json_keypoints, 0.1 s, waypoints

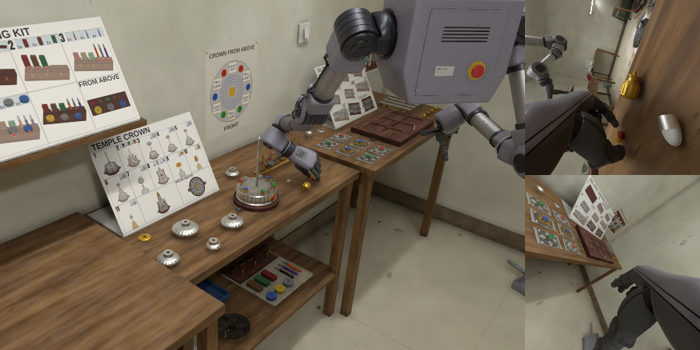R 308 -283 188, 12 -38 -92, 92 -30 25, 96, tips 15 -12 123, 26 105 124, 5 106 125, -16 106 122, -40 102 103. L 459 143 21, 28 -55 -78, 78 61 -14, 17, tips 15 -24 125, 22 -69 126, 5 -44 74, -11 -40 66, -27 -38 59. Base. Camera -1170 741 888, 87 -21 -45, -21 -98 5
{"right": {"points": [293.5, -237.9, 298.0, 254.9, -265.7, 173.5, 361.8, -300.5, 202.2], "thumb": [15.0, -12.1, 123.1], "index": [25.9, 105.4, 124.4], "middle": [5.0, 106.3, 125.3], "ring": [-16.1, 106.2, 121.7], "little": [-39.7, 102.0, 103.2]}, "left": {"points": [425.4, 209.3, 115.3, 473.9, 154.3, 18.6, 444.9, 131.8, 23.9], "thumb": [14.8, -24.1, 124.6], "index": [22.4, -68.9, 125.9], "middle": [5.0, -43.6, 74.0], "ring": [-11.3, -40.1, 65.9], "little": [-27.2, -38.1, 59.0]}, "base": [0.0, 0.0, 0.000]}

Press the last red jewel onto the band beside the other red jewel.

{"right": {"points": [293.6, -239.8, 298.9, 254.8, -265.5, 174.1, 361.7, -300.9, 202.0], "thumb": [15.0, -12.0, 123.1]}, "left": {"points": [426.1, 208.0, 110.3, 474.4, 153.1, 13.4, 445.8, 131.0, 18.6], "thumb": [14.8, -25.0, 124.3], "index": [22.5, -69.9, 126.7], "middle": [5.0, -43.7, 73.8], "ring": [-11.5, -40.1, 66.0], "little": [-27.2, -38.1, 59.1]}, "base": [0.1, -0.1, 0.000]}
